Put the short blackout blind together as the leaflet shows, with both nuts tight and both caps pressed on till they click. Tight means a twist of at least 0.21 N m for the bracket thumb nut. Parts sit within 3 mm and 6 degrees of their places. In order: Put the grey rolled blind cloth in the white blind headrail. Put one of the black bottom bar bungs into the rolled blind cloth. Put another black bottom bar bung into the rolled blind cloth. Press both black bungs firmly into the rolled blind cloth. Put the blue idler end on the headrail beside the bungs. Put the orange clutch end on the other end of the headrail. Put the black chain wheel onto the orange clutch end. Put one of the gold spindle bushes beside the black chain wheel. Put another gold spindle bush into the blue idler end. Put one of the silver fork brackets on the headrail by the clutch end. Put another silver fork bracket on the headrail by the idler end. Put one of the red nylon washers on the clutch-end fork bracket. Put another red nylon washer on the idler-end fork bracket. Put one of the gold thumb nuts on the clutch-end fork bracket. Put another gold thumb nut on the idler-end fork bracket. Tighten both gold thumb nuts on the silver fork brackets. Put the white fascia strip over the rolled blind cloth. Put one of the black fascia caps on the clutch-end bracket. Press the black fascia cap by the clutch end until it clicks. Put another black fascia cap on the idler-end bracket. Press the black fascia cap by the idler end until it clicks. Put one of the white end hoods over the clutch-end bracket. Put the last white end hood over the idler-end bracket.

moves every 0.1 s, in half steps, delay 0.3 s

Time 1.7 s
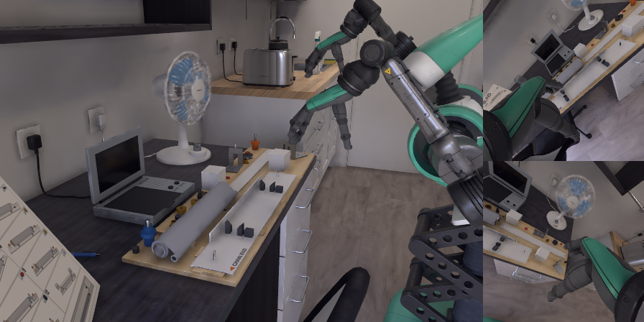C519 R563544570500600500412500548096t515488623i521606624m504606625r487607622l472604602e635528620 L541567468499600500587501452096t515512623i521394624m504394625r487393622l472396602e609579421

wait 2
R500502500
Re503492504 L500502500e509492496
Le515484495
Re507480505 Le523478491
R500504500e505482505 Le523476491
Re508478507 Le527472490
Re508476507 L498502500e529470490
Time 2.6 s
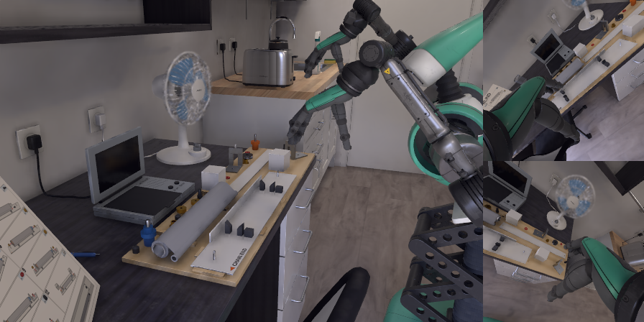C519 R562544570500600500412500548096t515488623i521606624m504606625r487607622l472604602e636526620 L541567468499600500588501452096t515512623i521394624m504394625r487393622l472396602e610578421

R500502502e509472506 Le529466490
Re511468506 L500502500e530462489
R500502500e511466504 Le530460489
Re511464502 Le530458489
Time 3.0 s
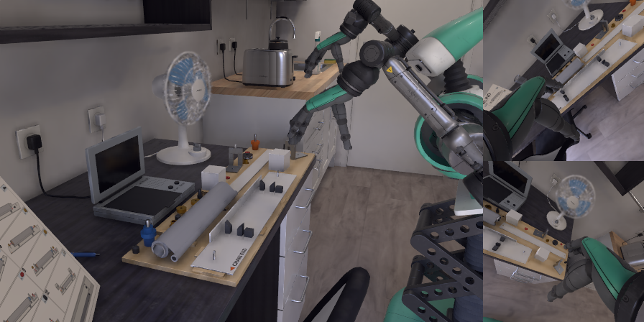C519 R562544570500600500412500548096t515488623i521606624m504606625r487607622l472604602e637522621 L541567468499600500587501451096t515512623i521394624m504394625r487393622l472396602e615573419

Re511466502 Le529456490
Re509468502 Le525458491
Re509466502 Le523458491
Re510462500 Le525454491
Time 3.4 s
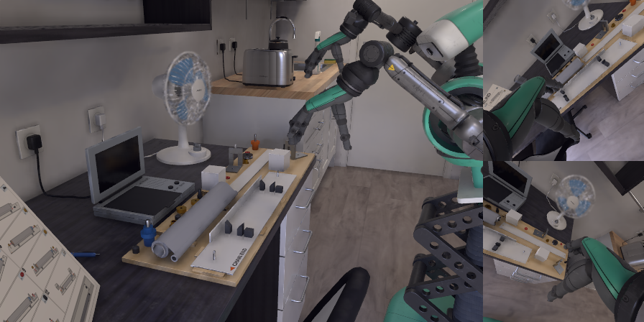C519 R563544570500600500412500548096t515488623i521606624m504606625r487607622l472604602e640515622 L541567468499600500587501451096t515512623i521394624m504394625r487393622l472396602e621564417

Re510464500 Le523452491
R502502500e508466498 Le519454492
Re508466498 L500500498e517456492
Re507466496 Le517454492
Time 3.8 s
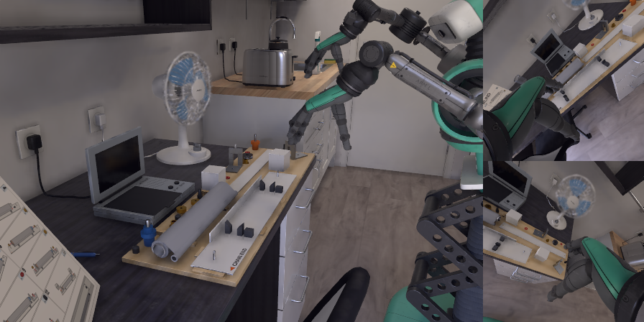C519 R562544570500600500412500548096t515488623i521606624m504606625r487607622l472604602e642507622 L541567468499600500587501451096t515512623i521394624m504394625r487393622l472396602e626555415

R502498500e505470497 Le513458493
Re504472497 Le511460494
Re505468497 Le511456494
Re505468495 L500498500e511454494
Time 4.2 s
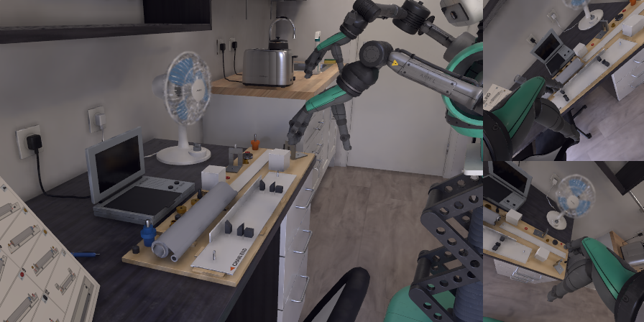C519 R562544570500600500412500548096t515488623i521606624m504606625r487607622l472604602e643500622 L541567468499600500587501451096t515512623i521394624m504394625r487393622l472396602e630546413

Re503472495 Le507460494
Re502476498 L500498500e505466495
R500498500 Le504474497
Re502486498 Le504480497
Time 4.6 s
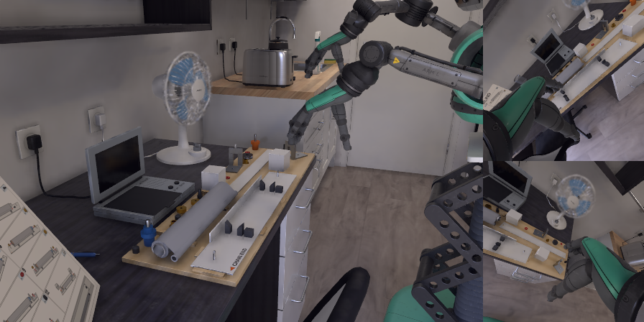C519 R563544570500600500412500548096t515488623i521606624m504606625r487607622l472604602e644494621 L541567468500600500587501451096t515512623i521394624m504394625r487393622l472396602e632537412

hold
R500494500e502490498 L500494500e502492500
hold
hold
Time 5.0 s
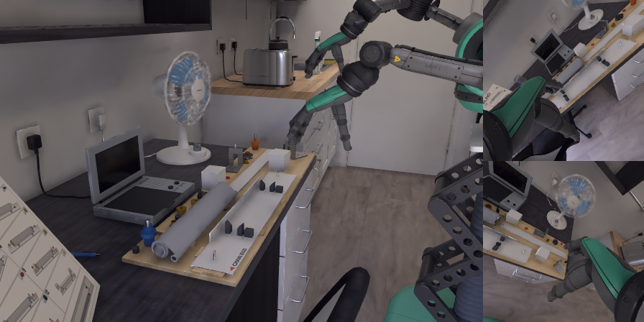C519 R563545570500600500412500548096t515488623i521606624m504606625r487607622l472604602e645490620 L542567468500600500587501451096t515512623i521394624m504394625r487393622l472396602e633531411

hold
hold
hold
B502501503
